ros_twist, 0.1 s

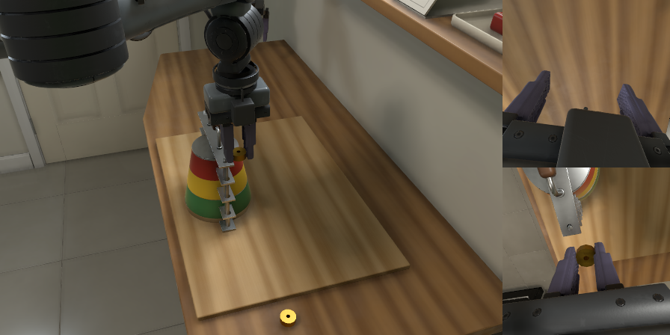R 359 -375 217, 1 0 -100, 100 -5 1, 24. L 616 336 119, 0 0 -100, 91 -42 0, 94. Base. Camera 172 -986 673, 26 75 -61, 95 -32 0

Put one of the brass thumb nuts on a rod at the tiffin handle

right_twist: {linear: {x: -0.041, y: 0.086, z: -0.023}, angular: {x: 0.00, y: 0.00, z: 0.00}}
right_gripper: {position: 0.000}
left_twist: {linear: {x: 0.000, y: 0.000, z: 0.000}, angular: {x: 0.00, y: 0.00, z: 0.00}}
left_gripper: {position: 0.094}
cmd_vel: {linear: {x: 0.000, y: 0.000}, angular: {z: 0.00}}
